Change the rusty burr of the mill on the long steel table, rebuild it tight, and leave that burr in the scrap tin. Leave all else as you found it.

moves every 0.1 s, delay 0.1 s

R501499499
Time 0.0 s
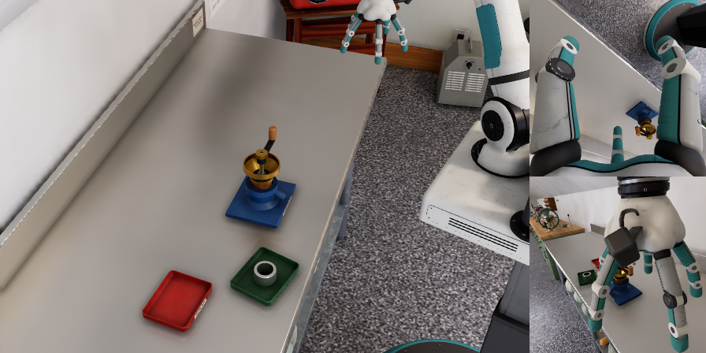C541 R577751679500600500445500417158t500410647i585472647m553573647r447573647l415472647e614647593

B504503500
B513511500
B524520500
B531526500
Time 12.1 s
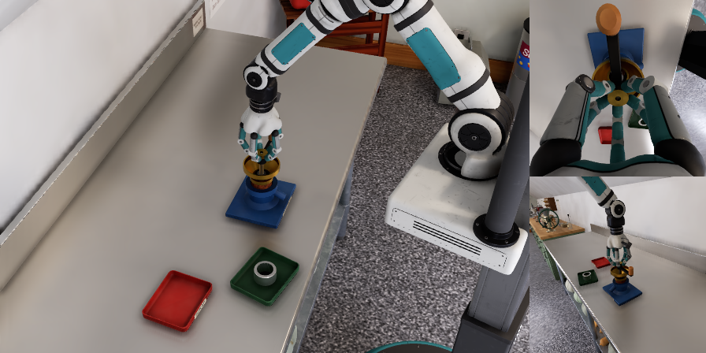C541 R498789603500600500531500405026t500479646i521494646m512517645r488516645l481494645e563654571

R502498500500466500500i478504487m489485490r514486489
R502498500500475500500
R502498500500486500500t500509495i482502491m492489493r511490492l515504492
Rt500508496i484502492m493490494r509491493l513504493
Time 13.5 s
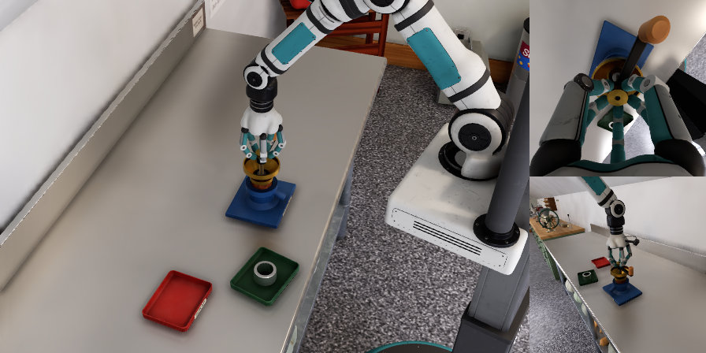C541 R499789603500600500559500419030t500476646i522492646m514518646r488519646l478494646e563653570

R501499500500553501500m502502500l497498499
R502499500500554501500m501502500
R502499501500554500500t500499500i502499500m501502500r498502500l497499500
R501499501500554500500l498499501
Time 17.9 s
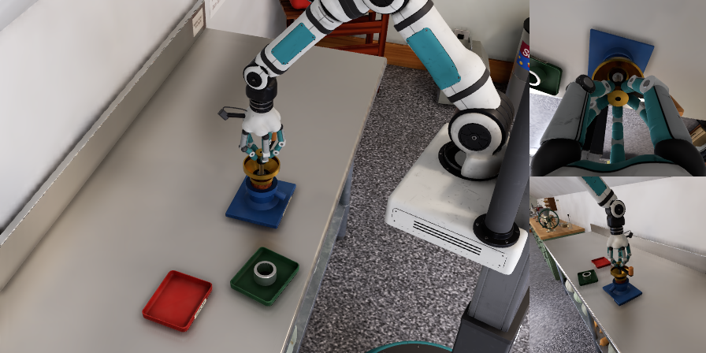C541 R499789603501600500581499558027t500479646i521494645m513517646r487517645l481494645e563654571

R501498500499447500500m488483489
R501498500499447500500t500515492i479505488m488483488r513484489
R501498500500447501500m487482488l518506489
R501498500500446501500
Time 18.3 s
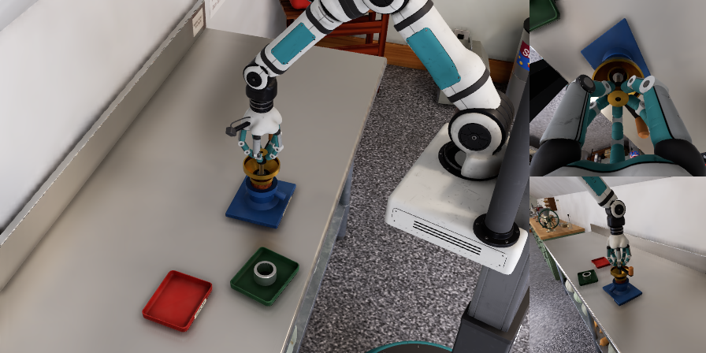C541 R499789603500600500516500599026t500479645i520494645m513517645r487517645l481494645e563654571

R501498500500446500500
R501498500500447500500
R501498500500447500500
R501498500500446500500
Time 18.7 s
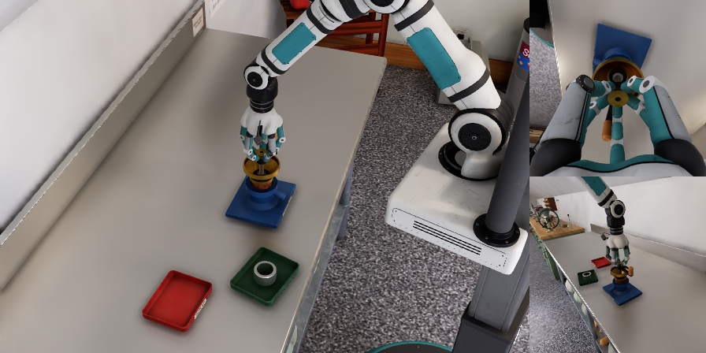C541 R499789603500600500441500581026t500479645i520494645m512517645r487517645l481494645e563654571

R501498499500446500500i479504488m488482488r514485488
R501498499500447500500
R501498499500447500500
R501498499500446500500
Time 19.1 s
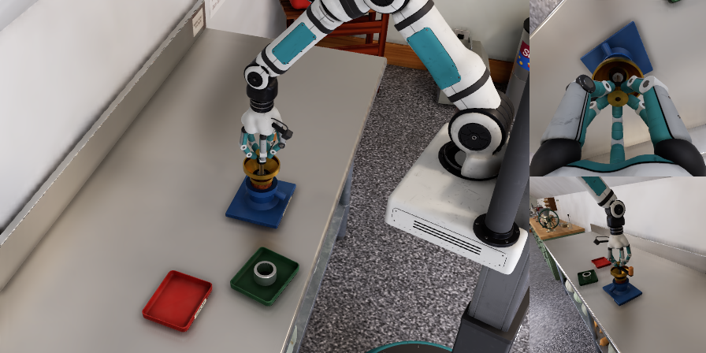C541 R499789603500600500401500515026t500479646i520494645m512517645r487516645l481494645e563653571

R502498499500446500500
R502498499500447500500
R502498499500447500500i480504489m489483489r515486489l518506490
R502498499500446500500
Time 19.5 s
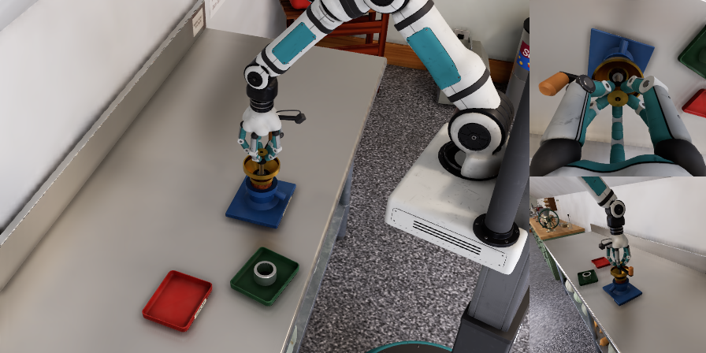C541 R499789603500600500420500440026t500479646i520494645m512517645r487516645l481494645e563653571

R502498499500446500500
R502498499500447500500
R502498499500447500500
R502498499500446500500
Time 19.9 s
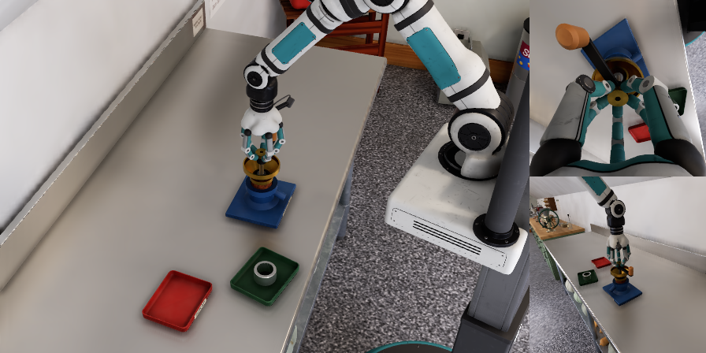C541 R498789603500600500486500401026t500479646i520493645m513516645r488516645l481493645e563653571

R502498500500447500500t500514492i480504489m489484489r514487490l517506490
R502498500500452500500
R502498500500458500500
R502498500500468500500
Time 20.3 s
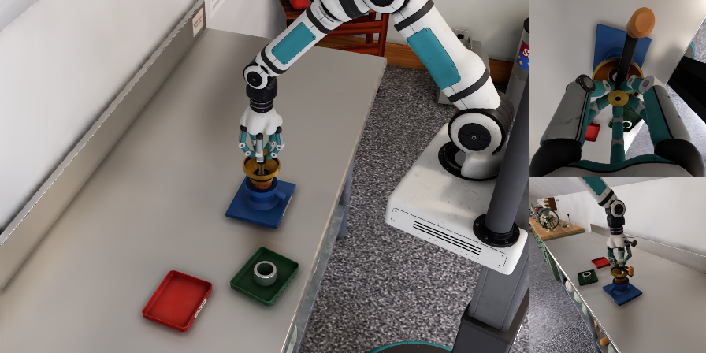C541 R498789603500600500557500418026t500479646i520493646m513516645r488517645l481494645e563653571

R502498500500478500500
R502498500500488500500t500512494i483503491m490487491r511489492l513504493
Rt500510495i486502493m492490493r509492494l510503495
hold
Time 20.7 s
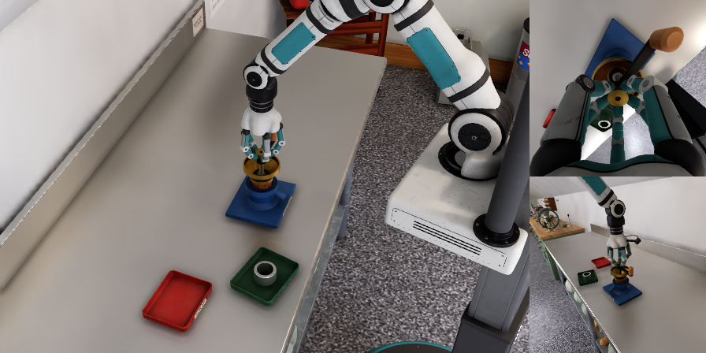C541 R499789603500600500577500437026t500479646i520493646m513516645r488517645l481494645e563653570

hold
R502498500500501500500t500505497i493501496m496495497r505496497l505502497
R502498500500503500500t500501500i499500500m500499500r500499500l501500500
R502498500500509500500t500499500i501500500m500501500r500501500l499500500
R502498500500518500500m500501500r500501500
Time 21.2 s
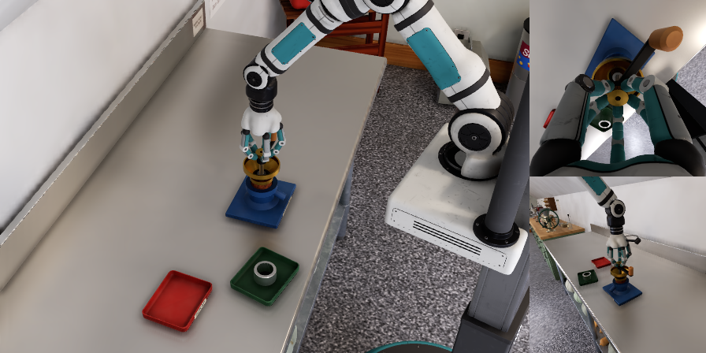C541 R499789603500600500576500435028t500478646i521492646m514517646r488517645l480493645e563653570

R502499500500533500500t500500499r500501499
R502499501500546501500t500500499i501500499m500501499r499501499l499499499
R501499501500552501500t500496500i504499500m502503500r497503500l497498500
R501499500500554500500t500496500i504499500l497498500
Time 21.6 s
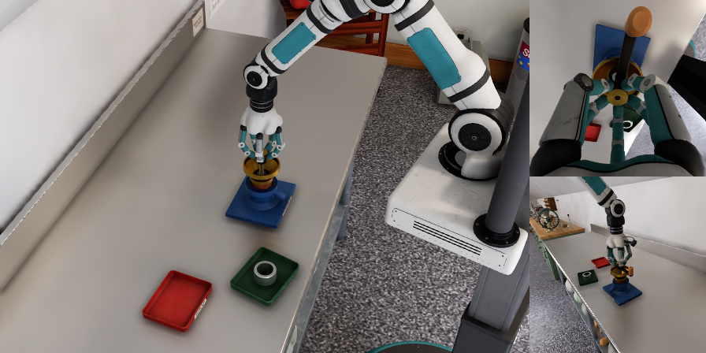C541 R499789603500600500540500408030t500476646i523492646m514518646r487519645l478494646e563653570

R501499500500554500500i503499500
R502499500500554500500m501502500r499502501l498499500
R502499500500554500500t500499500i501500500m501502500r499502501l498499500
R502499500500554500500i501500501m501502501r498502501l498500501
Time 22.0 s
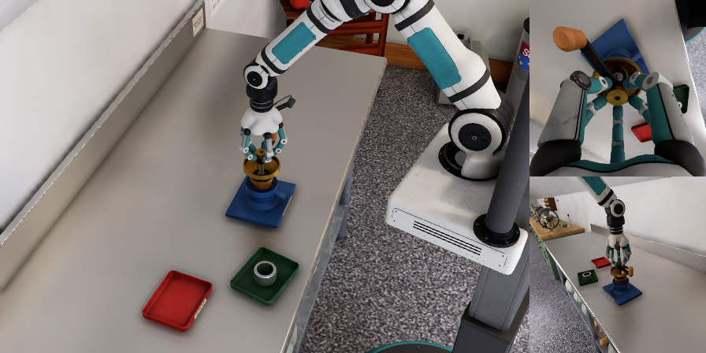C541 R499788603500600500462500407038t500472646i526491646m516521646r485521645l475492646e563653570

R501499501500554500500
R501499501500554500500l499500501
R501499500500554501500
R502499500500553501500
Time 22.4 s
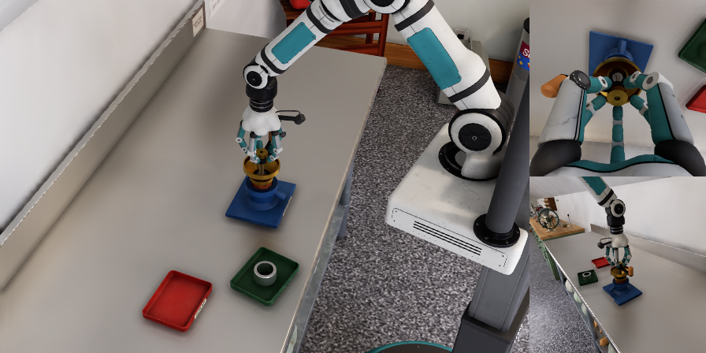C541 R499788603500600500407501462041t500472646i527491647m517523647r483523646l473491647e563653570

R502499500500553500500
R502499501500554500500
R501499500500554500500
R501499500500554500500
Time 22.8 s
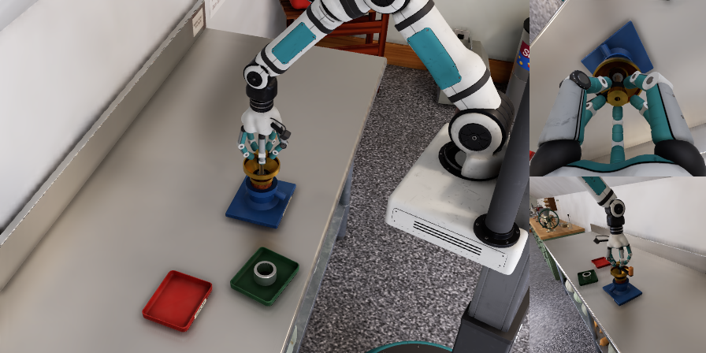C541 R499789603500600500408500540041t500472646i527491647m517523647r483523646l473491647e563653570

R502499500500554501500
R502499500500554501500
R502499501500553500500
R501499501500553500500
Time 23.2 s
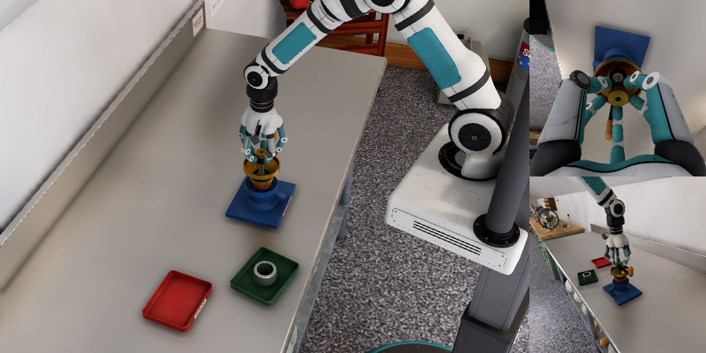C541 R499788603500600500464500593041t500472646i527491647m517523647r483523646l473491647e563653570

R501499500500554500500
R502499500500554501500
R502499500500554501500
R502499500500554500500
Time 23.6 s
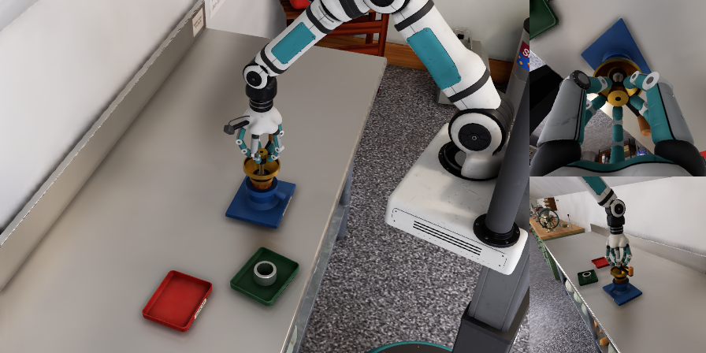C541 R499789603500600500542500591041t500472646i527491647m517523647r483523646l473491647e563653570

R501499500500554500500
R501499500500553500500
R502499500500550500500
R502499501500545500500
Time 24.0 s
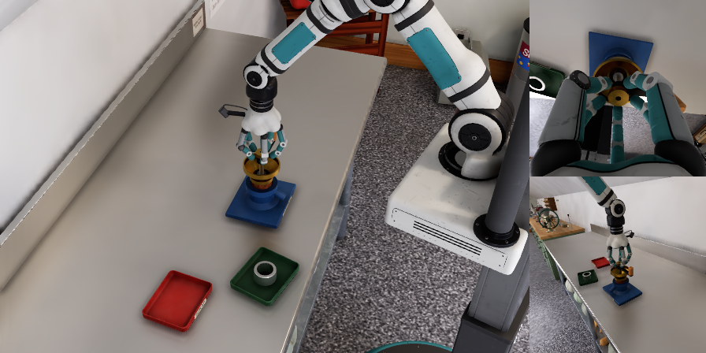C541 R499789603500600500594500534041t500472646i527491647m517523647r483523646l473491647e563653570

R502499501500536500500
R501499500500526501500
R501499500500516501500
R502499500500507500500
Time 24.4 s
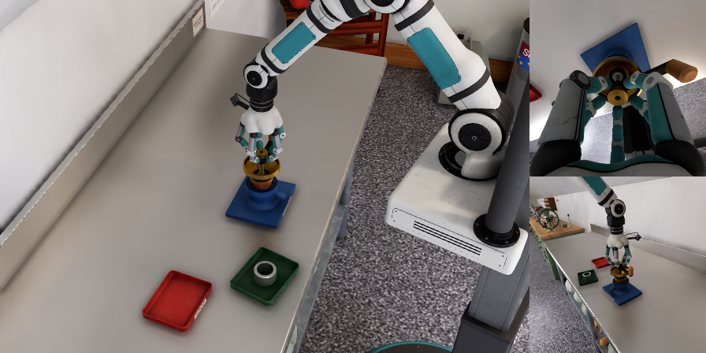C541 R499789603500600500598500480041t500472646i527491647m517523647r483523646l473491647e563653571

hold
hold
Rt500499501m499500500l501500500
R501499500500498500500t500503501i496502500m497497500r502498501l504501500
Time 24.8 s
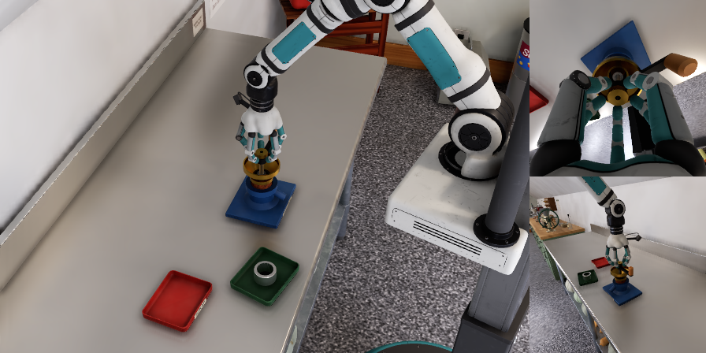C541 R499789603500600500597500474041t500471646i527491647m517523647r483523646l473491647e563653571

R501499500500497500500t500504500i495502500m497496500r503497500l505502500
R501499500500497500500t500506500i495502500m497496500r503496500l505502500
R502499501500496500500i498501500l502501500
R502499501500490500500t500505498i493502497m496494497r504494497l507502497
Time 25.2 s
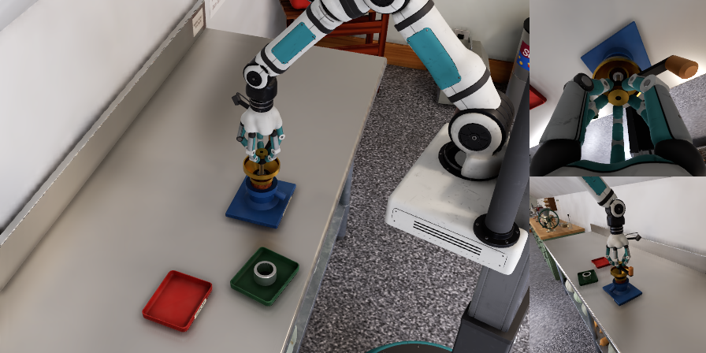C541 R499789603500600500598500478033t500476647i523493647m514519647r486520647l478493647e563653570

R502499500500482500500t500509495i486504493m492488493r508489493l514504493
R502499500500467500500t500509495i486504493m492489493r508489493l513504493
R501498500500454501500t500509495i486504493m492489493l513505493
R501498500500448501500t500510495i484504491m491487492r509488493l515506492
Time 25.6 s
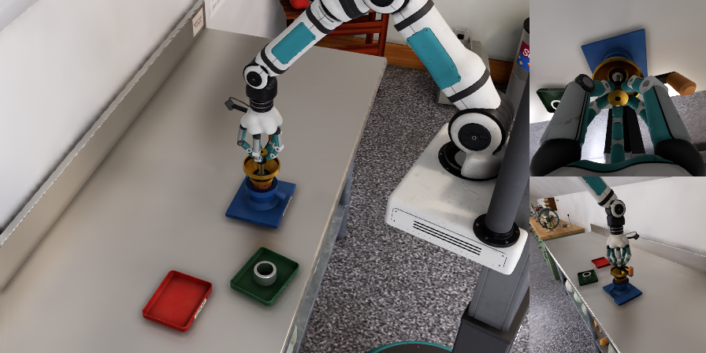C541 R499789603500600500599500515027t500478646i521494646m512517646r487517645l480493646e563654571

R501498500500447500500t500512494i481505489m489485490r511486491l517506490
R501498500500446500500t500514493i479505488m488483488r512484489l519507488
R501498500500446500500t500514492i479505487r513484488l520507487
R501498500500446500500m488482487
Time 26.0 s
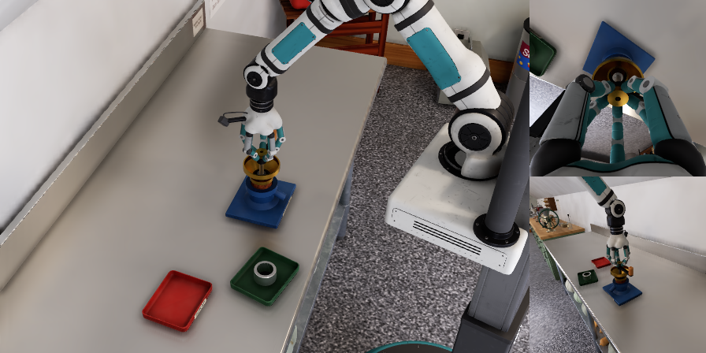C541 R499789603500600500559500581026t500479645i520494646m512517645r487517645l481494645e563653570

R501498500500446500500l519507488
R501498500499447500500
R501498500499447500500
R501498500500446500500
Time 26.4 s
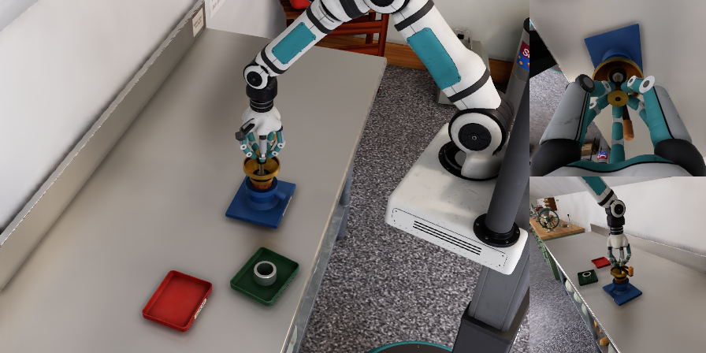C541 R499789603500600500485500599026t500479645i520494645m512517645r487517645l481494645e563654571

R502498499500446500500
R502498499500447500500
R501498499500447500500
R501498499500446500500
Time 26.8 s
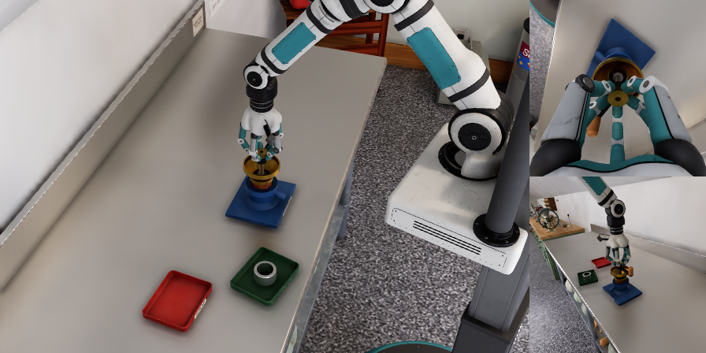C541 R499789603500600500425500566026t500479645i520494645m512517645r487517645l481494645e563653570

R502498499499446500500
R502498499499446500500t500513493i479504488m489483488r514485488
R502498499500446500500
R502497499500447500500
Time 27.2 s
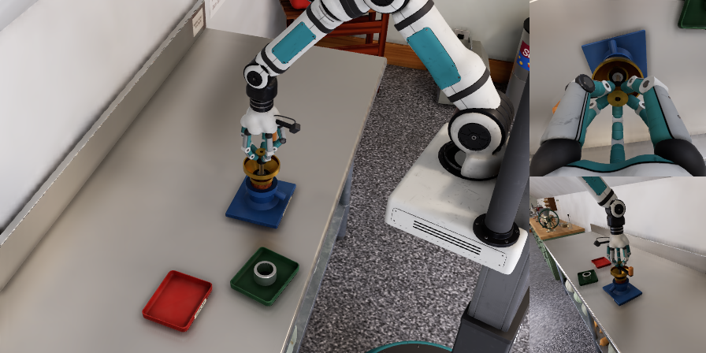C541 R499789603500600500402500483026t500479645i520494645m512517645r488517645l481494645e563653571

R502498499500447500500
R502498499500446500500
R502497499500446500500
R502498500500447500500
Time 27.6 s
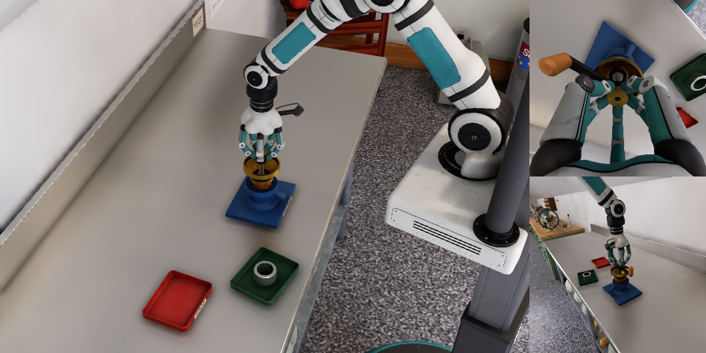C541 R498789603500600500443500418026t500479645i520494645m512517645r488517645l481494645e563653570

R502498500500447500500
R502497500500446500500
R502498500500446500500
R502498500500450500500
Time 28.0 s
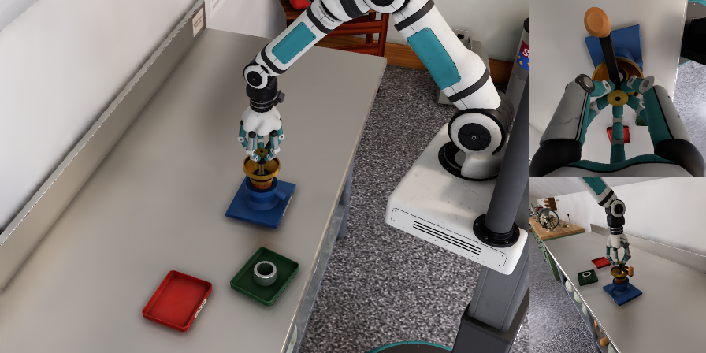C541 R499789603500600500519500402026t500479645i520494645m512516645r488517645l481494645e563653570

R502497500500455500500
R502498500500464500500
R502498500500474500500
R502498500500484500500
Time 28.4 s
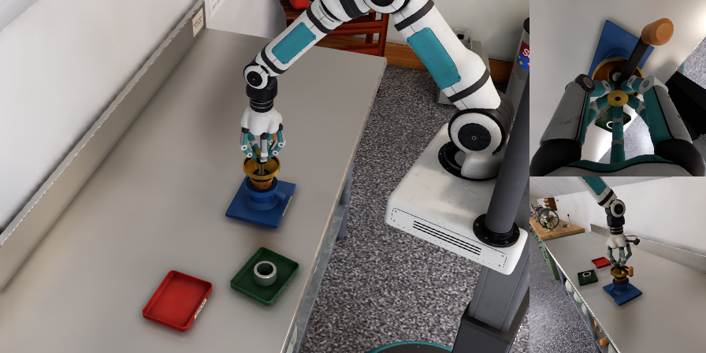C541 R499789603500600500571500430026t500479645i520494645m512516645r488517645l481494645e563653570

hold
hold
Ri479504488m489484489r512485489
Rt500506497i490502495m494492496r506493496l509504495
R502498500500503500500t500499500i500501500m499500500r501500500l501500500
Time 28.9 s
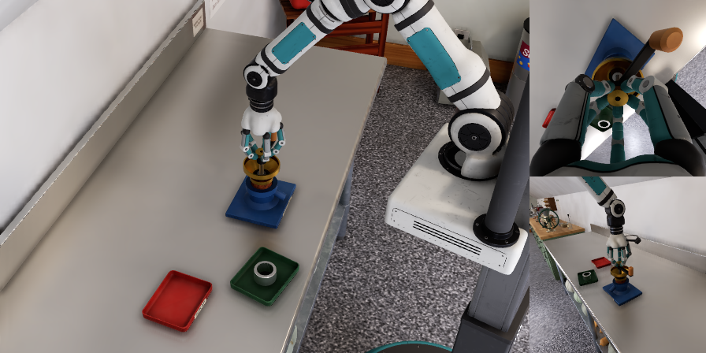C541 R499789603500600500577500437026t500479645i520493646m513516645r488517645l481494645e563653570

R502498500500510500500i501500500m500501500r500501500l499500500
R502498500500518500500r500501500
R502498500500532500500t500500499i500500499m500500499r500500499l500500499
R501499500500546500500t500499499i501500499m501501499r499501499l499499499
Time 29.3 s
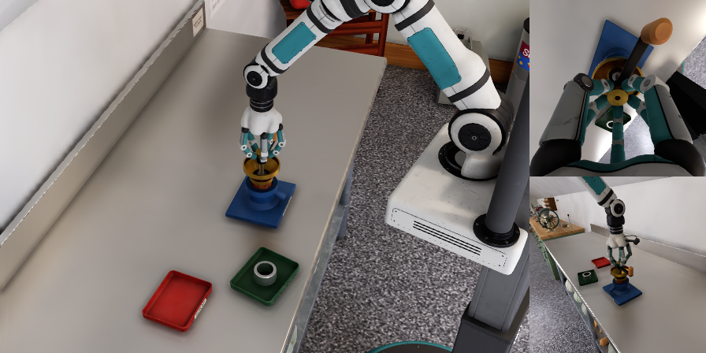C541 R499788603500600500563500423030t500476646i522493646m514518646r487518645l478493646e563653570

R501499500500553501500t500497500i503499500m502503500r498503500l497498500
R502499501500554501500t500497500i504499500m502503500l497498500
R502499501500554500500i502500500r499501500l498499500
R501499500500554500500t500498501i502500501m501502501r498502501l497499501
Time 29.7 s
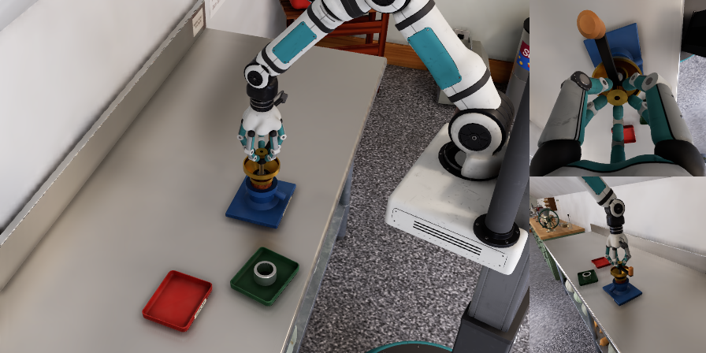C541 R499788603500600500492500400036t500473646i525492646m515520645r486521645l476492646e563653570

R501499500500554500500i502499501m501502501r498502501
R502499500500553500500t500498501m501502501r498502501
R502499500500553500500r498502501l498500500
R502499500500554500500m501502500
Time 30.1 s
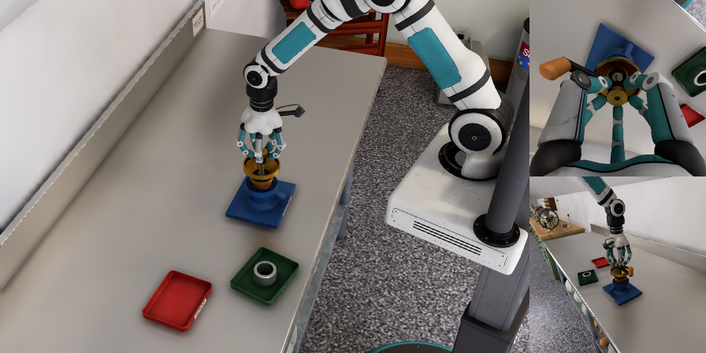C541 R499788603500600500423501436040t500471647i527491647m516522646r484522646l474491646e563653570

R501499501500554501500l499500500
R501499501500554501500
R502499500500554500500
R502499500500554500500
